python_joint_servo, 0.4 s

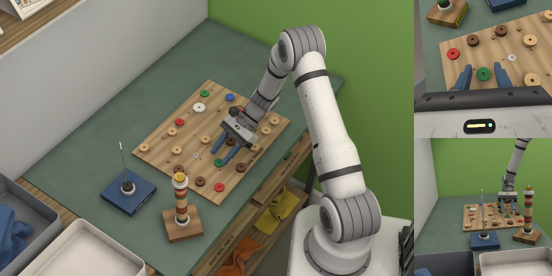R joints 62 54 105 55 60 22, 413 -322 847, 49 58 -65, 77 -64 1, 43. Torso joints 546. Base. Camera 242 740 2175, 13 -64 -76, -98 -20 0
arm.servo_j([1.077, 0.934, 1.840, 0.966, 1.043, 0.389])
arm.gripper.move(0.043)
torso.move(0.546)
base.move(0.000, 0.000, 0.000)

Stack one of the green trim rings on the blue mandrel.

arm.servo_j([1.076, 0.972, 1.828, 0.979, 1.028, 0.363])
